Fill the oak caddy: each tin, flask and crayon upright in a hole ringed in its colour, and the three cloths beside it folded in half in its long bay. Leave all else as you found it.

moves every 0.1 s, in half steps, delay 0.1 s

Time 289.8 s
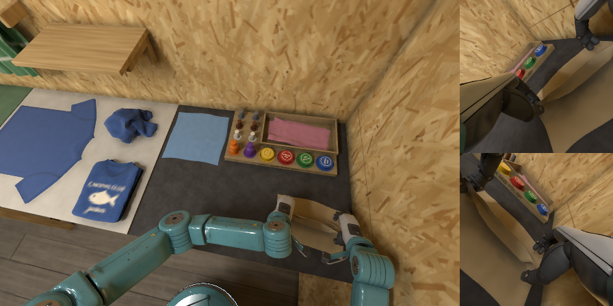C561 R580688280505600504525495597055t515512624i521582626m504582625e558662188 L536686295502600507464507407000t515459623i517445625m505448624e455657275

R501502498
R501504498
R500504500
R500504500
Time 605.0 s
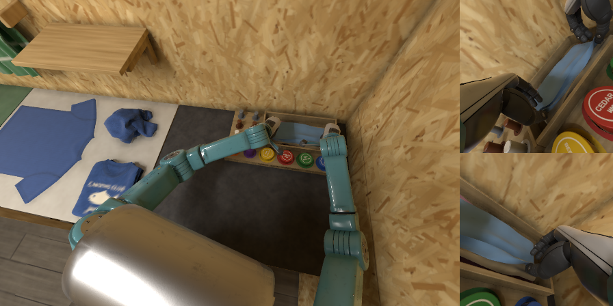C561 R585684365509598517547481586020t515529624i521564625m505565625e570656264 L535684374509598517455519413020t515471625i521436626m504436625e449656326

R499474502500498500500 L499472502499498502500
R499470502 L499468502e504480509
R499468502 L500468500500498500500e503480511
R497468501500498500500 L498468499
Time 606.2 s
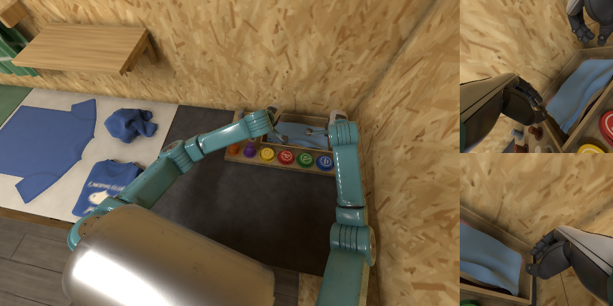C561 R583664365509598518543480588020t515529624i521564625m505565625e572649267 L534664374509598518458520411020t515471625i521436626m504436625e451647330

L498492499
hold
hold
hold
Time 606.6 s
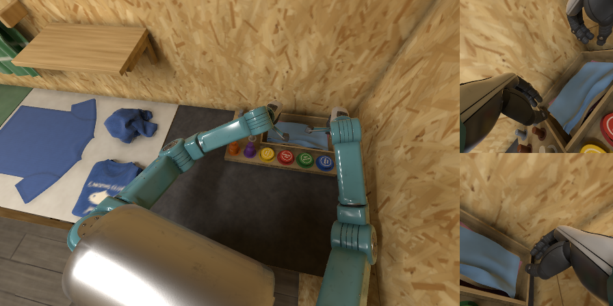C561 R583662365509598518542480588020t515529624i521564625m505565625e572648268 L533662374509598518459520411020t515471625i521436626m504436625e451646330

R499496502t500494500i500506500m500506500 L499496502t500504500i500496500m500495500
R498494503t500488500i500512500m500511500 L499494502t500510500i500490500m500490500
R498492503t500484500i500516500m500514500 L497492501t500515500i500485500m500486500
R499490502t500482500i500517500m500516500 L497492501t500517500i500483500m500485500
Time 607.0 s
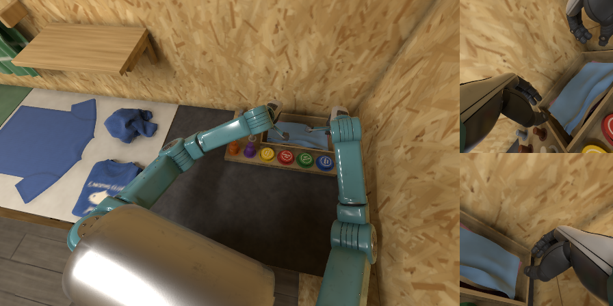C561 R583661366509598518543480588036t515522624i521573625m505572625e572647268 L533661374509598518459520411033t515477625i521429626m504429625e452646331

R497490501t500482500i500517500m500517500 L499490502t500518500i500482500m500483500
R497492501t500482500i500516500m500519500 L498490503t500518500i500482500m500482500
R499492502t500483500i500517500m500519500 L499492502t500518499i500483500m500481500
R499492502t500486499i500514499m500515500 L497492501t500516498i500488499m500483500
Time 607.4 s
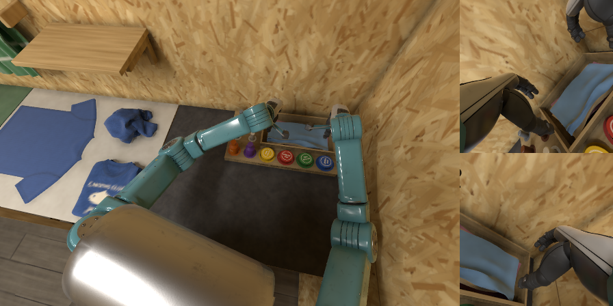C561 R582658366509598518542480588087t515496625i521598626m504598626e572646269 L533658374509598518459520411084t515502625i521403626m504404626e452645331

R499492502 L497492501i500493499
R499490502 L499490502i500496499
R496490502 L499490502
R496490502 L499490502
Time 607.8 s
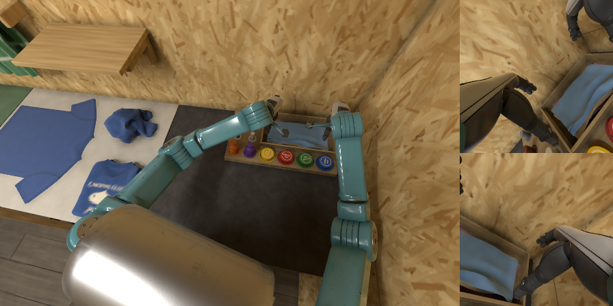C561 R582657366509598518542480588096t515489623i521605624m504606626e571645269 L532657374509598518459520411096t515512623i521395625m504394626e452644331

R499492502 L499492502
R499492502 L499492502
R499492502 L499492502
R499492502 L499492502
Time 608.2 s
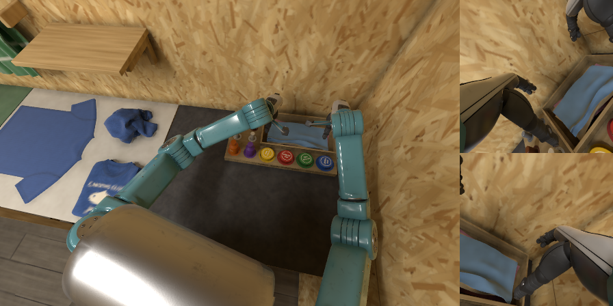C561 R581655367509598518543480588096t515488623i521605624m504606626e571643270 L532655375509598518459520411096t515512623i521395624m504393626e452643332

R499494502
L500498500
hold
hold
hold
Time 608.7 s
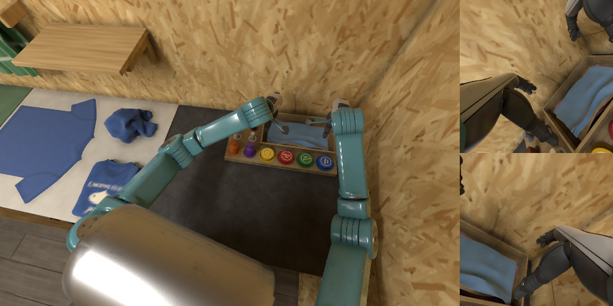C561 R581654367509598518542480588096t515488623i521605624m504606626e571643271 L532654375509598518459520411096t515512623i521395624m504393626e452642332

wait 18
B495500500
B484500500
B470500500
L496496495503500499500 B457500500
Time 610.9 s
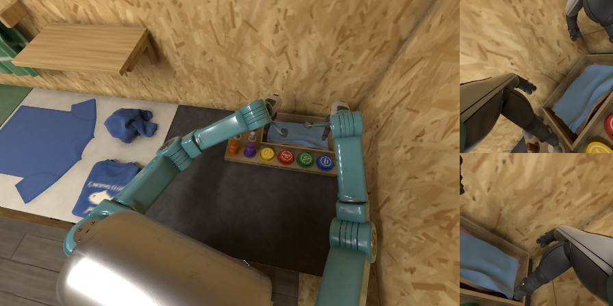C561 R579655363509598518543480588096t515488623i521606624m504606626e570643268 L530654371508598518459520411096t515512623i521395624m504393626e450642329

B448500500
B443500500
B442500501
B445500501
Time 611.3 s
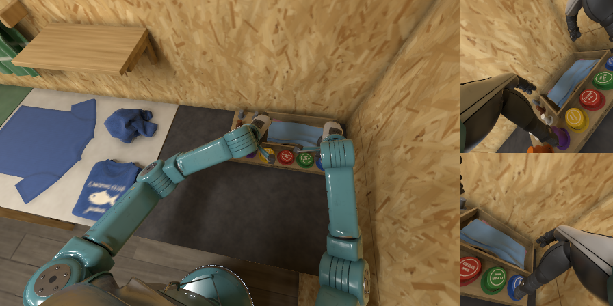C561 R568654342509598518542480588096t515488623i521606624m504606626e559643248 L519654350509598519459521411096t515512623i521395624m504393626e440643310

B451500500
B461500500
B474500500
B488500500
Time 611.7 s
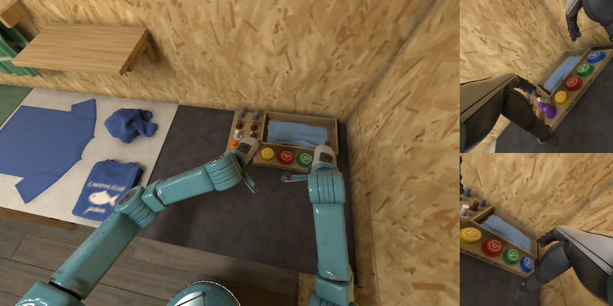C561 R559654323509598519542479588096t515488623i521606624m504606626e549643229 L509654331509598520459521411096t515512623i521395624m504393626e430643290

hold
hold
hold
hold
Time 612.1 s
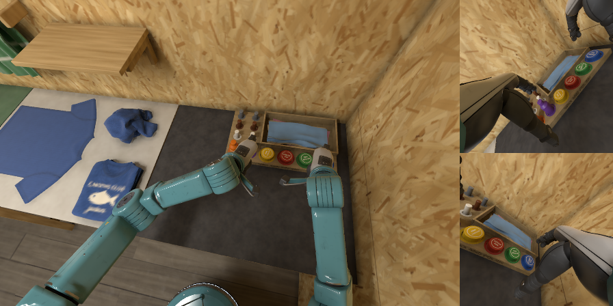C561 R558654323509598518542480588096t515488623i521606624m504606626e548643226 L509654331509598519459521411096t515512623i521395624m504393626e428643287

L501498498
hold
hold
hold
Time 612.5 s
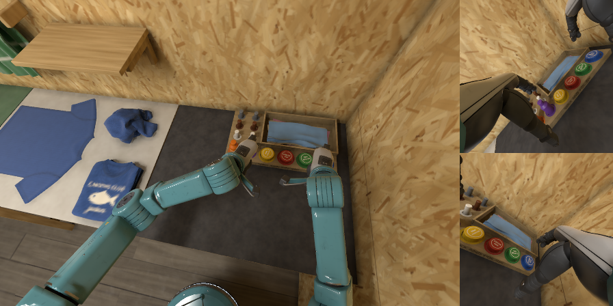C561 R558654322509598518542480588096t515488623i521606624m504606626e548643226 L509654330509598519459521411096t515512623i521395624m504393626e429642287

hold
hold
hold
hold
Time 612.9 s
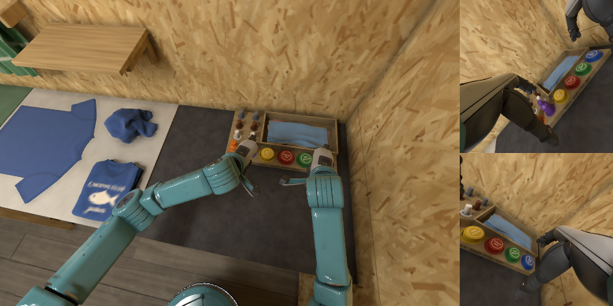C561 R558654322509598518542480588096t515488623i521606624m504606626e548643226 L509654330509598519459521411096t515512623i521395624m504393626e429642287

hold
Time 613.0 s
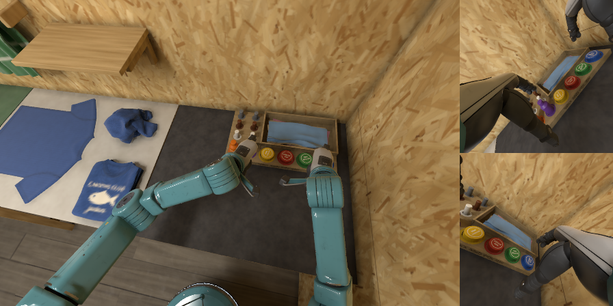C561 R558654322509598518542480588096t515488623i521606624m504606626e548643226 L509654330509598519459521411096t515512623i521395624m504393626e429642287

hold
hold
hold
hold
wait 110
done
